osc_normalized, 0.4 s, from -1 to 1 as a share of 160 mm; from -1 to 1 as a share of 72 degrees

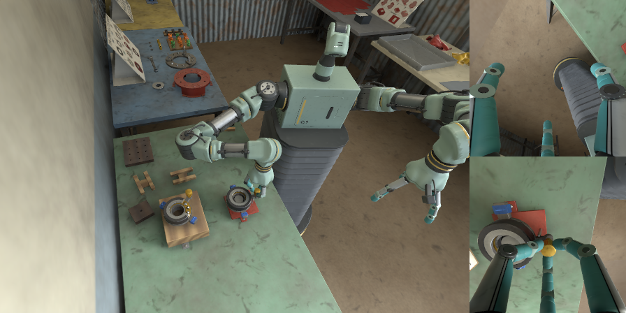R 346 -255 80, 1 0 -100, 32 95 0, 18, tips 0 -16 146, 15 9 146, -15 9 145. L 542 109 332, 0 0 -100, 0 -100 0, 142, tips 0 82 147, 71 -41 147, -71 -41 147. Base. Camera 899 -445 928, -65 10 -75, 7 99 7

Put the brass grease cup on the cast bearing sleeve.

[0.000, 0.000, 0.000, 0.000, 0.000, 0.000, 0.69, 0.000, -0.187, 0.101, 0.217, 0.128, 0.158, -0.202, 0.127, 0.153, 0.000, 0.000, 0.000, 0.000, 0.000, 0.000, -1.00, 0.000, 0.000, 0.000, 0.000, 0.000, 0.000, 0.000, 0.000, 0.000, 0.000, 0.000, 0.000]
